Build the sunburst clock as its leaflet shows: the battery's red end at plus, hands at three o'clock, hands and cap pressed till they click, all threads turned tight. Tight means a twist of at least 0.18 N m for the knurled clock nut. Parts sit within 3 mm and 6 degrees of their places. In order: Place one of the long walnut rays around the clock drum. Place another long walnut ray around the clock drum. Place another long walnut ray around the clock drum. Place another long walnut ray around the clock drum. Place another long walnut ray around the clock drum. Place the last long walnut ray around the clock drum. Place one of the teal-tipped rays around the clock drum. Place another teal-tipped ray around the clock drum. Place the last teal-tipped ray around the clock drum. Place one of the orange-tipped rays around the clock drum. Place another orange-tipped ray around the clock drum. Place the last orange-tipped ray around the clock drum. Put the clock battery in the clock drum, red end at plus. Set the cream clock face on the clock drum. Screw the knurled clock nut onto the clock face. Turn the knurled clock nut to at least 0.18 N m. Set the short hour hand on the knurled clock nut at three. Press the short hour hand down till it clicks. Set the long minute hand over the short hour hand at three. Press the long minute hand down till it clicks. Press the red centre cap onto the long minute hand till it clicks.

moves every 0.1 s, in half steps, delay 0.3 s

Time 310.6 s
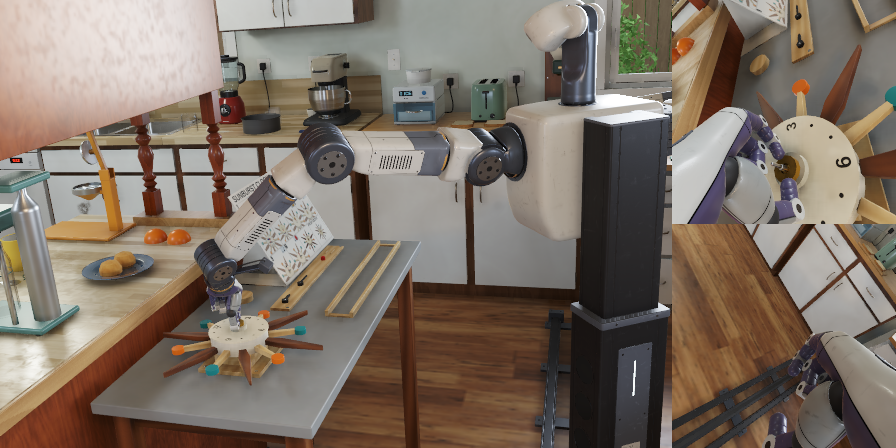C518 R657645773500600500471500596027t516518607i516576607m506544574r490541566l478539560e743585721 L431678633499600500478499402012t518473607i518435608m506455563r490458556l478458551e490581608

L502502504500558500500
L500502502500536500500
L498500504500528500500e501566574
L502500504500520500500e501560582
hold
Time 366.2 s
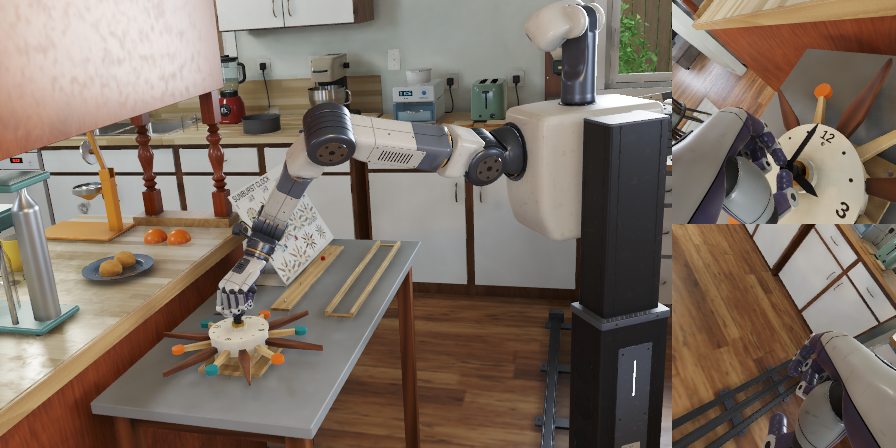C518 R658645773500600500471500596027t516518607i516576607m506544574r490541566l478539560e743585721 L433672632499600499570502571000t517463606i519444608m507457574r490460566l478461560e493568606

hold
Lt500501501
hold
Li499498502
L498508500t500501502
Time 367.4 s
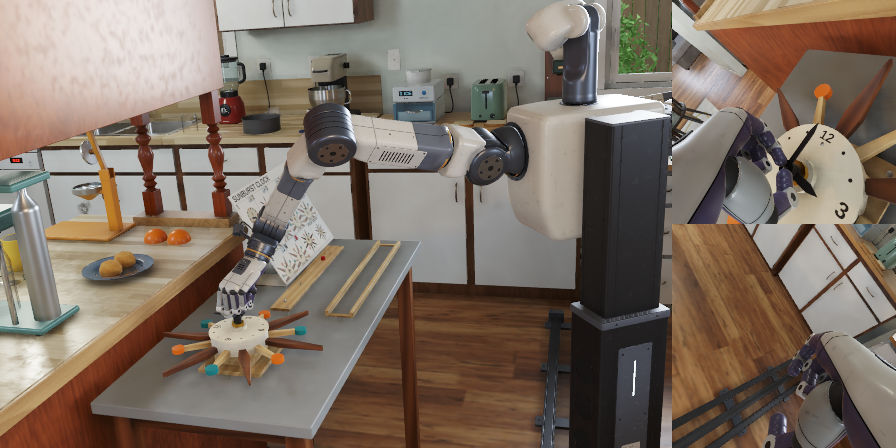C518 R658645773499600500471500596027t516518607i516576607m506544574r490541566l478539560e743585721 L433673632498600499570503571000t517463605i519443607m507457574r490460566l478461559e493569607

L500534500t501494497i501506498
Lt501492497i501506498m500500497r500500497l501499497
L500528500t501492498i501507498m500500497r500500497
L500522502m500500497r500500497l501500498
L500516502m500500497r500500497l500500498
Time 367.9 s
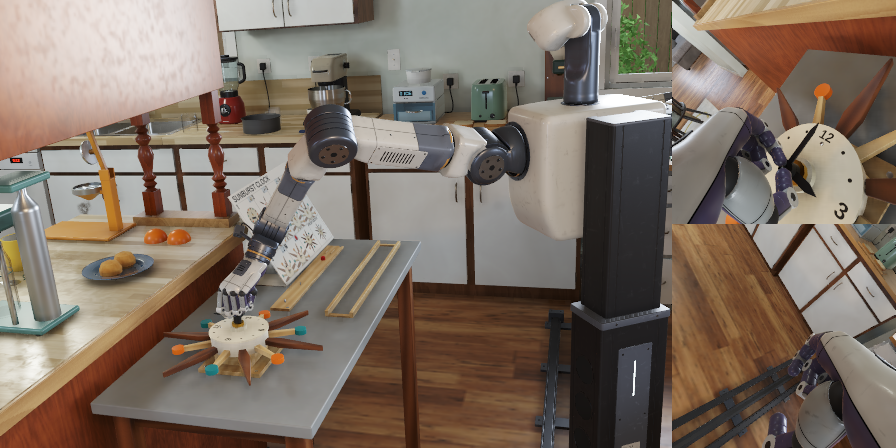C518 R658645773499600500471500596027t516518607i516576607m506544574r490541566l478539560e743585721 L433673632497600499570503572000t518461603i519445604m507457572r490460564l479461558e492569607

L500512502m500500497r500500497l500500498
L500508502t501494499m500500497l500500498
L500504502t501496499i500504499m500500497r500499497l500499498
L500502500t501497499i500503499m500500497l500499498
Lt501499500i500501500l500499498
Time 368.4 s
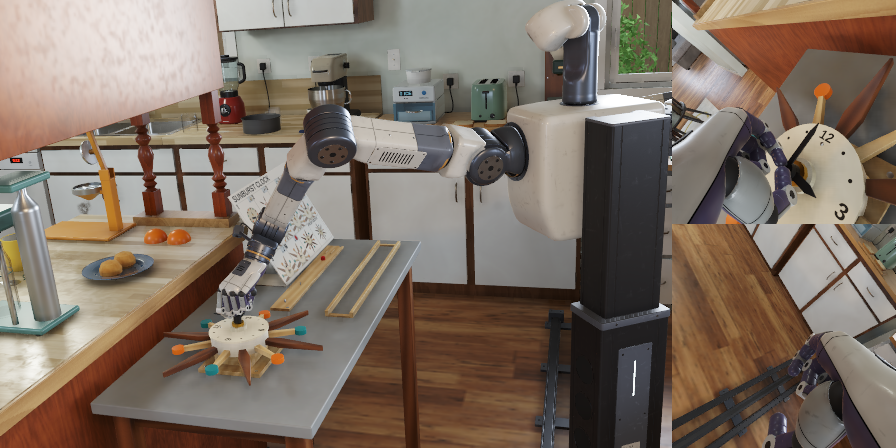C518 R658645773500600500471500596027t516518607i516576607m506544574r490541566l478539560e743585721 L433673632498600499570502572000t517460604i519446605m507457567r490460560l479460554e493569607

L502502500t501500500i500500501m500499498r499499499l500499499
Lt501501501i500499501m500499500r499498500
Lt500502501m500499502r500499501l500500502
L500500500t500503501i500498501m500500502
L500482500t500501500i500499500m500501500r500501500l500501500
L500458504m500500498l500500499
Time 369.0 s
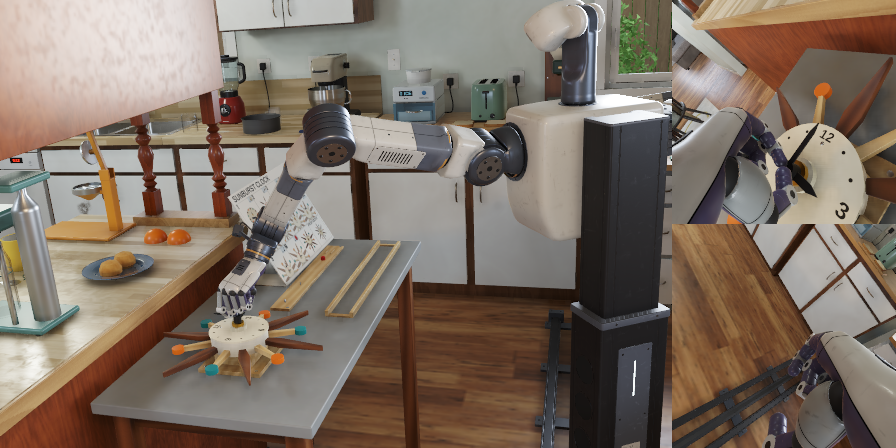C518 R658645773500600500471500596027t516518607i516576607m506544574r490541566l478539560e743585721 L433673632499600499570502571000t518461605i519445606m507456564r490458557l478458552e493568606

L503430516500506500500t500505500i499495500m500501500r500501501l501500500
L512420535500512500500t500507502i499492501m500500505r500501504l500500502
L522434569500522500500t500507502i499493501m500501507l501503503
L530466600500532498500t500504501i499496501m500500506l500502505
L534488622500540500500m499500505r500500502
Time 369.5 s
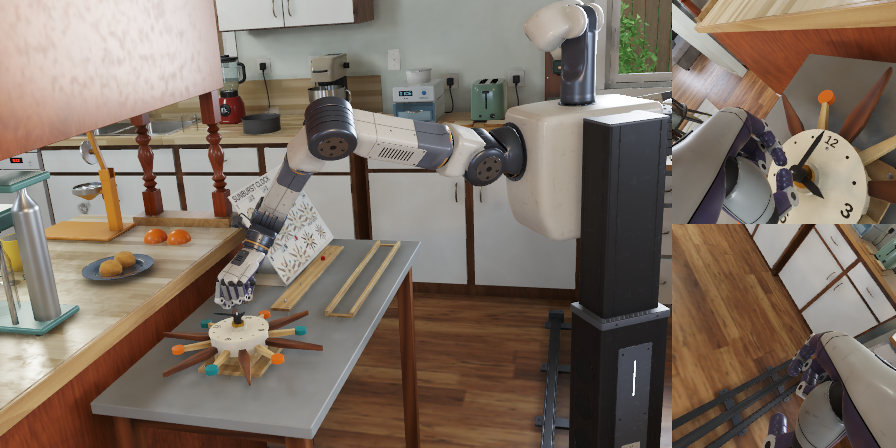C518 R657645773500600500471500596027t516518607i516576607m506544574r490541566l478539560e743585721 L433663634499600499572502569001t518465605i519442606m507456564r490459558l478459553e496561604

L534498628500542500500t500501500r500500502
L536502630500544500500r500500502l501500502
L538502628500544500500m500499501r500500502
L538502628500544500500r500500502
L538502628500542500500r500500502
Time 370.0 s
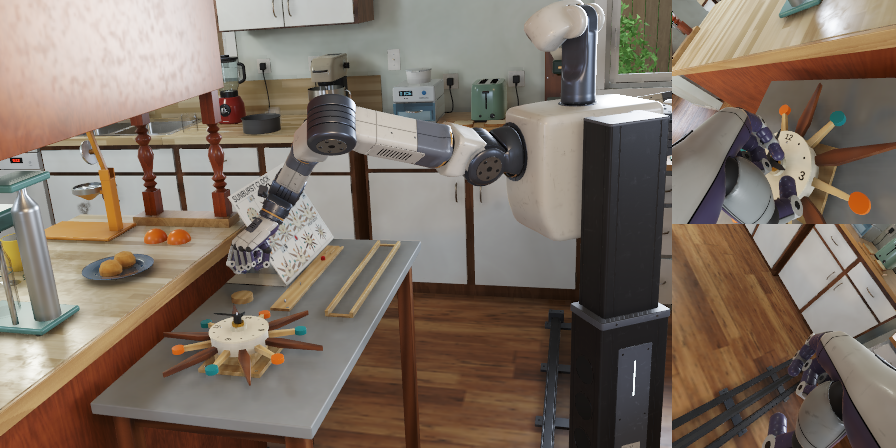C518 R657645773500600500471500596027t516518607i516576607m506544574r490541566l478539560e743585721 L441656662498600499590502544009t518470606i518436608m506457573r490460563l478461558e493567607

L536502628502542500500m500500501
L536502630502544500500r500500501
L536500628502542502500
L538500630502542502500
L538500630500542500500
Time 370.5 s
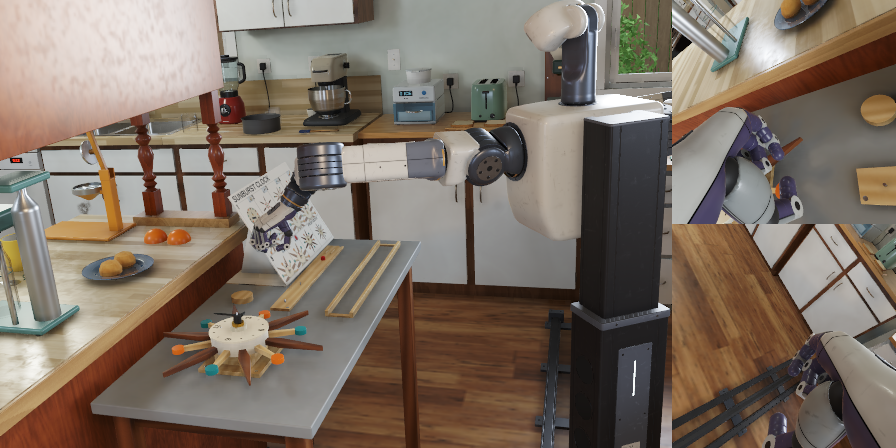C518 R657645773500600500471500596027t516518607i516576607m506544574r490541566l478539560e743585721 L451656698498600499600502503009t518470607i518436608m506457574r490460566l479461559e487596616

L536502630500544500500
L538502632500544502500
L538502628502542502500
L538500630502544500500e524524597
L538500630502544500500e526512597
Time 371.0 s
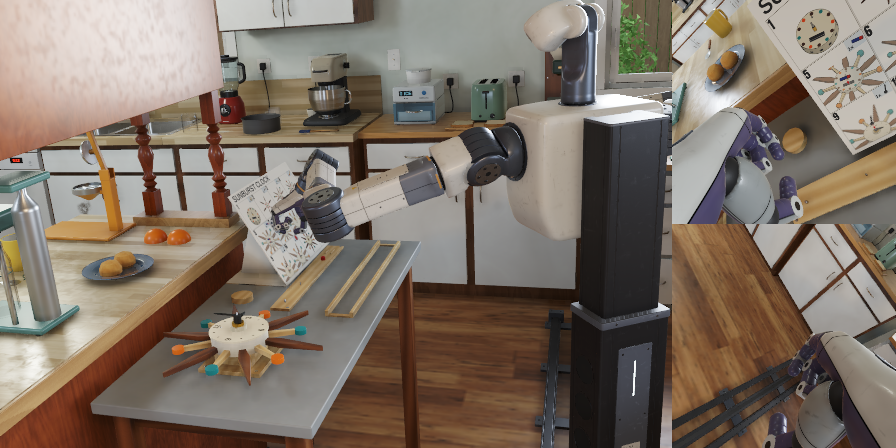C518 R657645773500600500471500596027t516518607i516576607m506544574r490541566l478539560e743585722 L460656728498600500595502469009t518470607i518436608m506457574r490460566l479461559e490620640

L536502630502544502500
L536506626502542502500
L533522618502540500500
L531546608502536500500
L521580577502526500500
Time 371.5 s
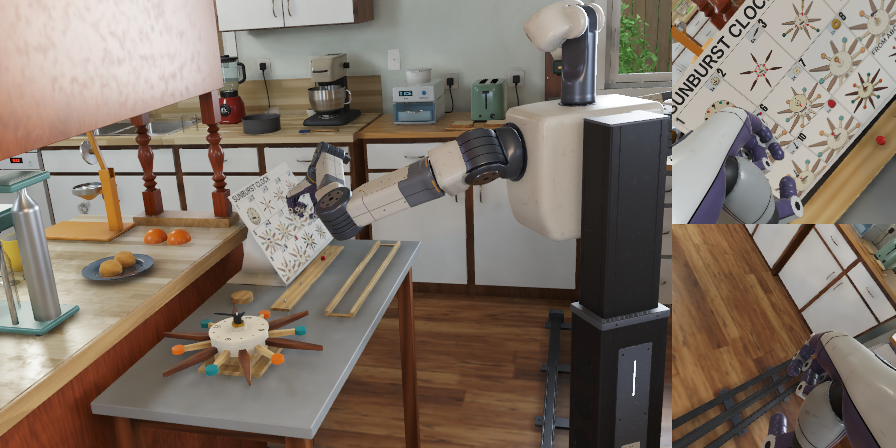C518 R658645773500600500471500596027t516518607i516576607m506544574r490541566l478539560e743585721 L469656761498600501577502436009t518470607i518436608m506457574r490460566l479461559e498624666

L513608545502516500500
L503622518
L498618502
L496596496
L496568494
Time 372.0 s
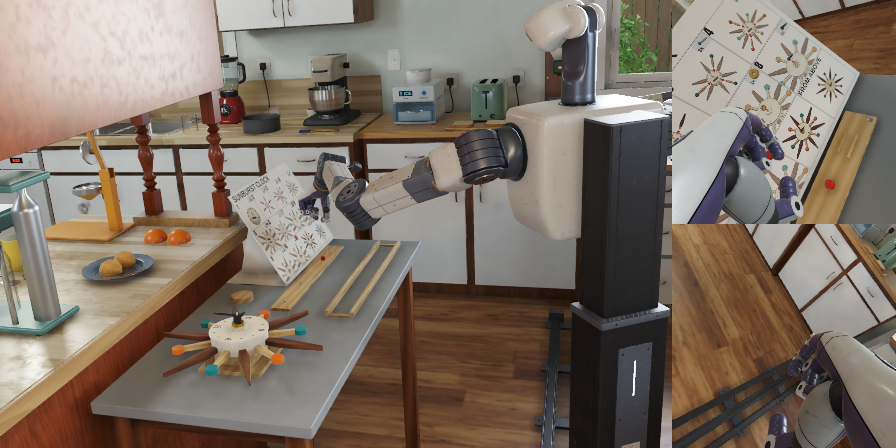C518 R658645773500600500471500596027t516518607i516576607m506544574r490541566l478539560e743585721 L475676783498600501558502419009t518470607i518436608m506457574r490460566l479461559e509628681

L498536496
hold
hold
hold
L500512498
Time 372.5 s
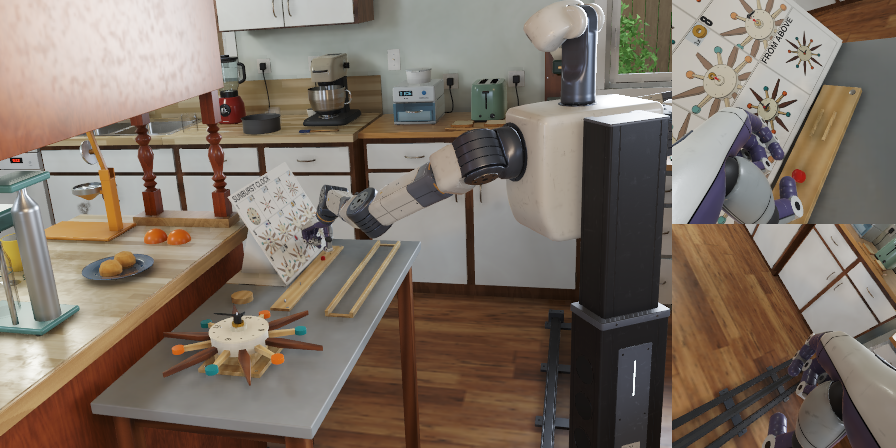C518 R658645773500600500471500596027t516518607i516576607m506544574r490541566l478539560e743585721 L475691782498600502559503419009t518470607i518436608m506457574r490460566l479461559e513632682

L498522498
L498528498
L498528500
L500524500
L500518500
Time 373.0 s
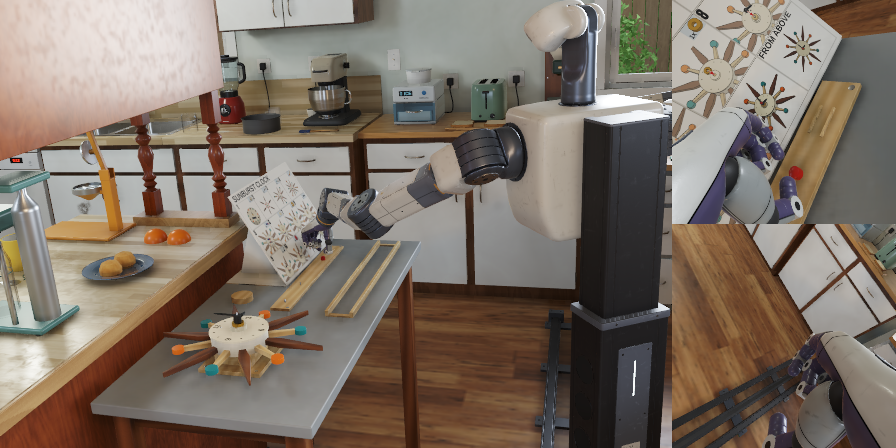C518 R658645773500600500471500596027t516518607i516576607m506544574r490541566l478539560e743585721 L475693782498600502559503419009t518470607i518436608m506457574r490460566l479461559e514633683

L500510500
hold
hold
hold
Lt500495500i501505500
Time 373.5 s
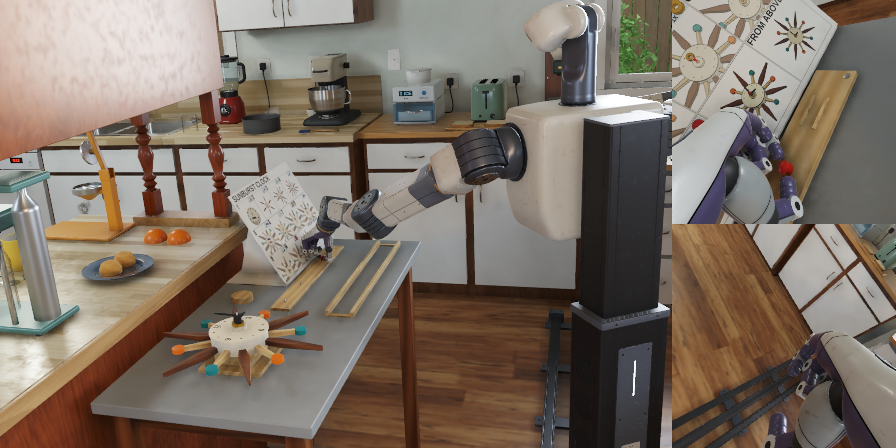C518 R658645773500600500471500596027t516518607i516576607m506544574r490541566l478539560e743585721 L475698782499600502559503419009t518470607i518436608m506457574r490460566l479461559e516634684

hold
Li501505500
Li500505500
Lt500501499i500502499
Lt501495496i501506496m500500497r500500498l500499498
Lt501490493i502510493r500500497l501500497
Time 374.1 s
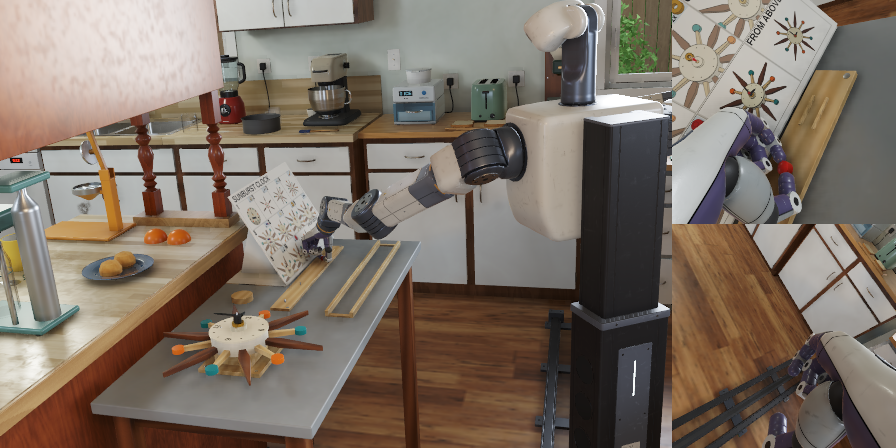C518 R658645773500600500471500596027t516518607i516576607m506544574r490541566l478539560e743585721 L475698782498600502559503419003t518466607i518440608m506457574r490460566l479461559e516634684

Lt501489494i502510494m500500497l501500497
Lt501488495i502512495m500500497r500500497l501500497
Lm500500497r500500497
Li502512494m500500497l500500498
Lt501488494m500500497r500500497l500500498
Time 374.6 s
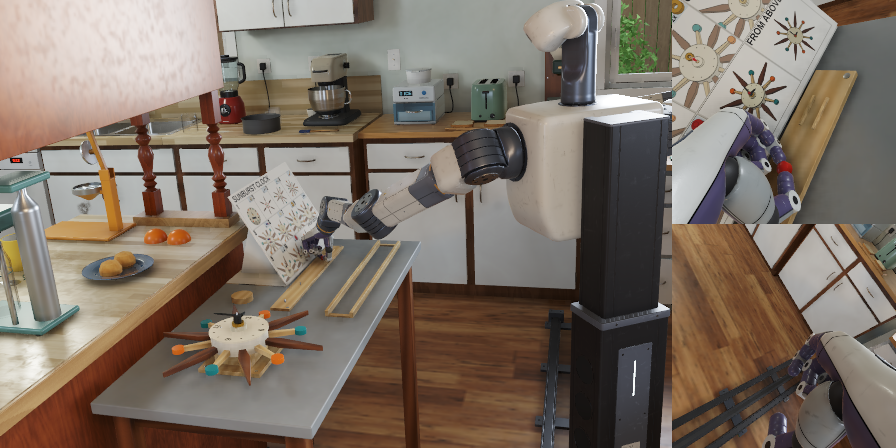C518 R658645773500600500471500596027t516518607i516576607m506544574r490541566l478539560e743585721 L475698782498600502559503419002t518466605i518442607m506456571r490460563l479461556e516634684

hold
L500498500m500500497r500499497l500499498
L500484500
L500468500m500500497
L500450500e477486485
L500436498m500499498r499499499l500499499
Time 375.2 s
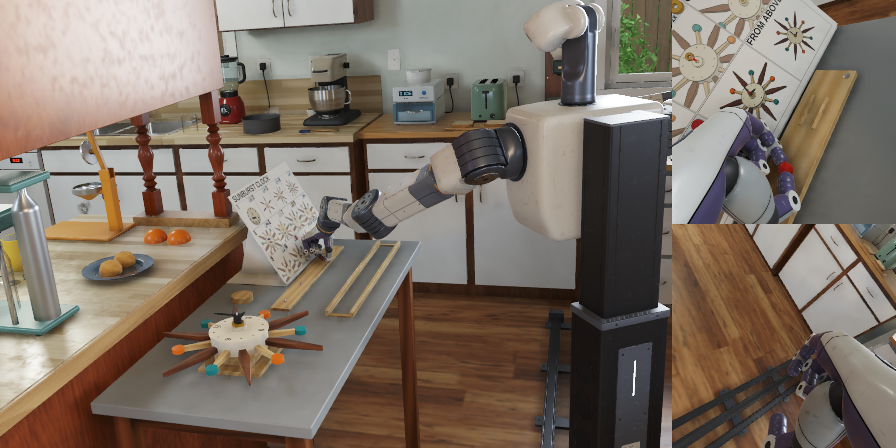C518 R658645773500600500471500596027t516518607i516576607m506544574r490541566l478539560e743585721 L475698782498600502559503419001t518466606i518442608m506456566r490460558l479460553e515634684

L498412498
L498392496
L495386478m500499500r500498499l500499499
L487398455
L475424421
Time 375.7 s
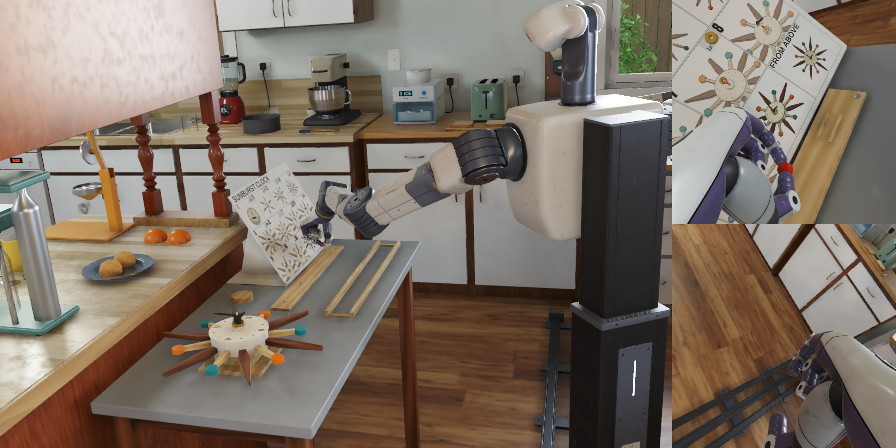C518 R657645773500600500471500596027t516518607i516576607m506544574r490541566l478539560e743585721 L474678782498600502559503419002t518466606i518442608m506455563r490459557l478459551e509629680

L468456398e442484397
L465482382e445486381
L462496376e454482373
L462502374e460472370
L462502374
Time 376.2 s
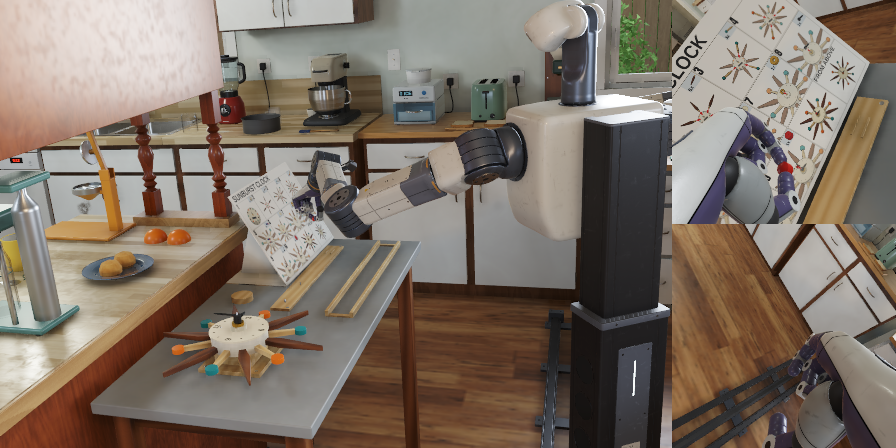C518 R657645773500600500471500596027t516518607i516576607m506544574r490541566l478539560e743585721 L469661762498600503559503419002t518466606i518442608m506455563r490457556l478458550e496624659

L462502374500502498500
L462500374
L462500376
L462500376
L464500378
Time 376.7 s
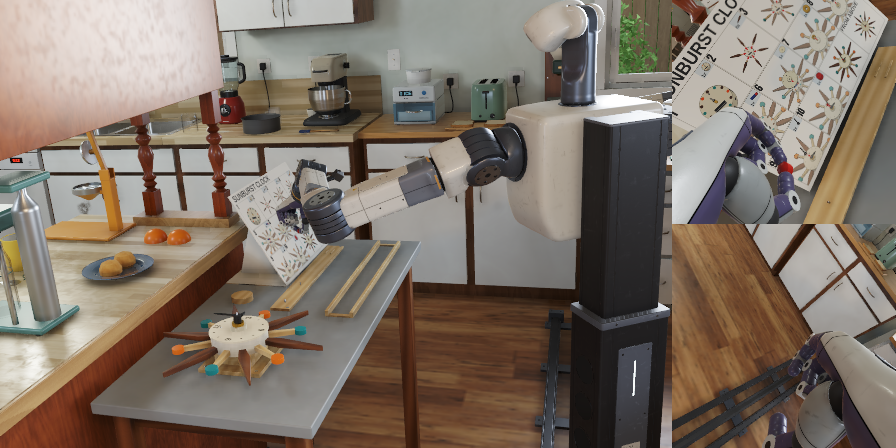C518 R657645773500600500471500596027t516518607i516576607m506544574r490541566l478539560e743585721 L459661730498600503558503419002t518466606i518442608m506455563r490457556l478458550e488611626

L467500380500500498500e521338457
L462500376
L462500376500500498500
L465500384
L465498394
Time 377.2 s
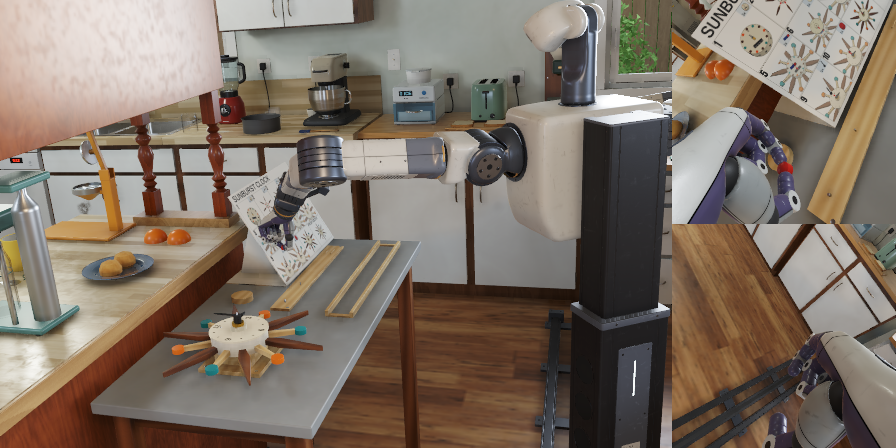C518 R658645773500600500471500596027t516518607i516576607m506544574r490541566l478539560e743585721 L452661701499600503558503419002t518466606i518442608m506455563r490457556l478458550e491572610

L468498402
L470500402
L472502400
L469502390
L467502384500502498500
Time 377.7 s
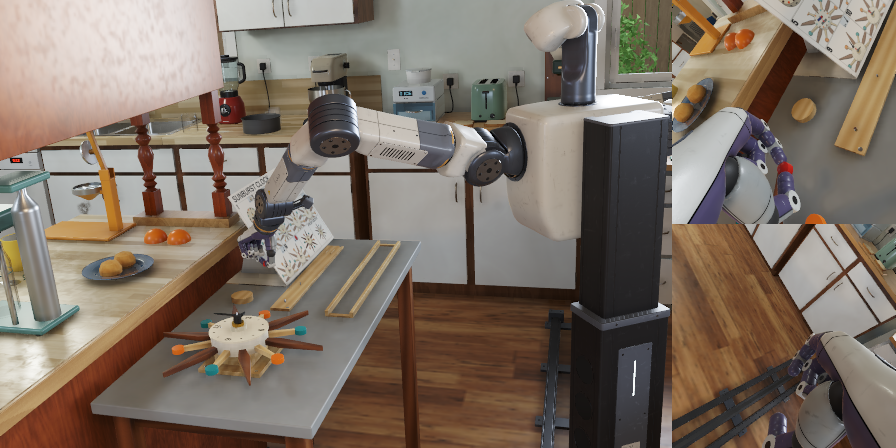C518 R658645773500600500471500596027t516518607i516576607m506544574r490541566l478539560e743585721 L443661673499600503559503419002t518466606i518442608m506455563r490457556l478458550e498566597

L465500382
L467504388
L472514410
L480524437
L488536465
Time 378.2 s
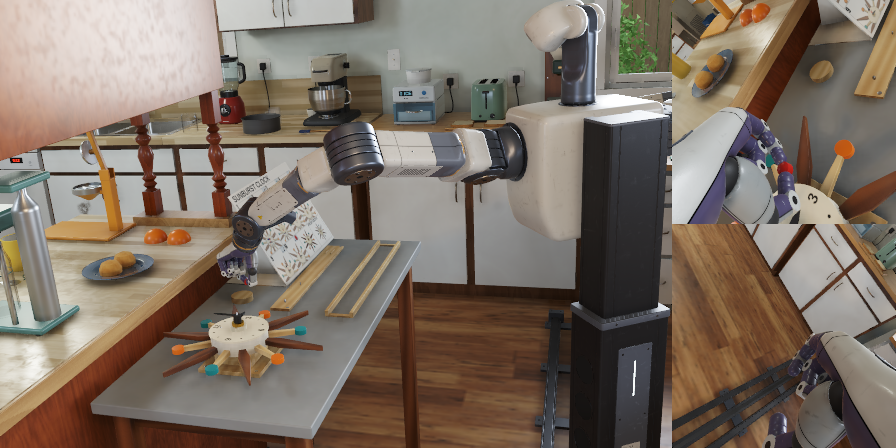C518 R658645773500600500471500596027t516518607i516576607m506544574r490541566l478539560e743585721 L434661641500600503558503419002t518466606i518442608m506455563r490457556l478458550e507576579

L495540486
L500528500
L500510500
hold
hold
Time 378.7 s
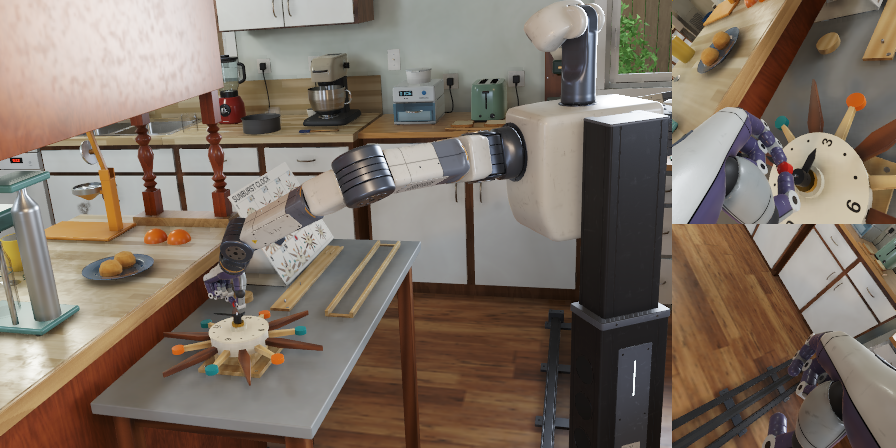C518 R658645773500600500471500596027t516518607i516576607m506544574r490541566l478539560e743585721 L431669632500600503558503418002t518466606i518442608m506455563r490457556l478458550e508584577

L500500500500500502500
L498504498502500504500
hold
L500504498
L500504498
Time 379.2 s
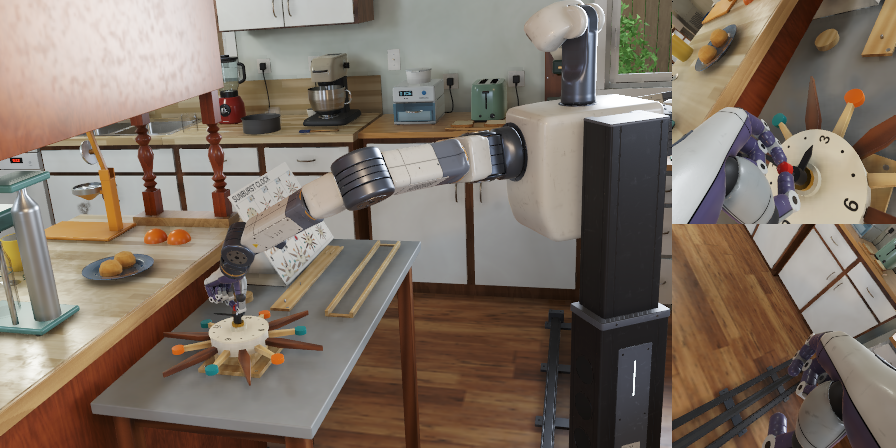C518 R658645773500600500471500596027t516518607i516576607m506544574r490541566l478539560e743585721 L431669632499600503558503418002t518466606i518442608m506455563r490457556l478458550e508584577

L500504500
L500504500
hold
L500504500
hold
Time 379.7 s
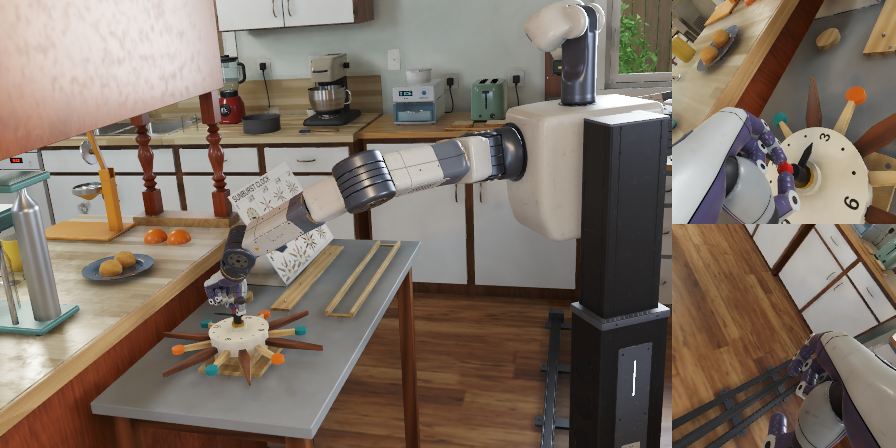C518 R658645773500600500471500596027t516518607i516576607m506544574r490541566l478539560e743585721 L431670632498600504558504419002t518466606i518442608m506455563r490457556l478458550e508585577

L500504502
L500504500
L500504500
L500504500
L500506500
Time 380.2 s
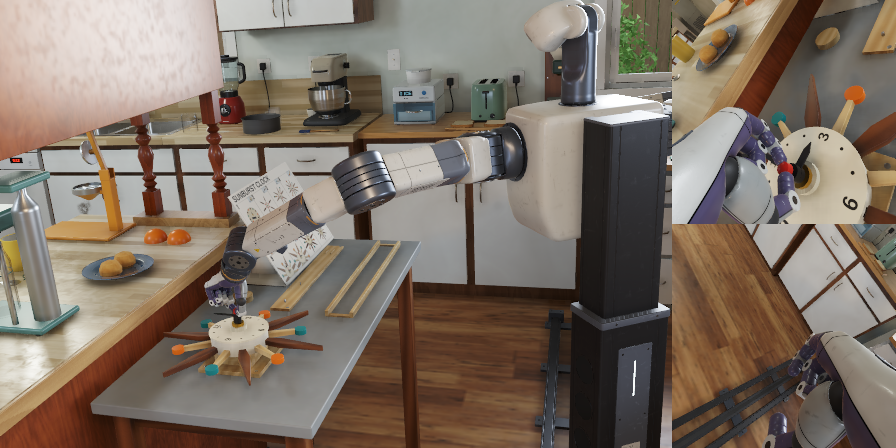C518 R658645773500600500471500596027t516518607i516576607m506544574r490541566l478539560e743585721 L431671632498600504558504419002t518466606i518442608m506455563r490457556l478458550e508586577

L500506500
hold
hold
hold
L500508500
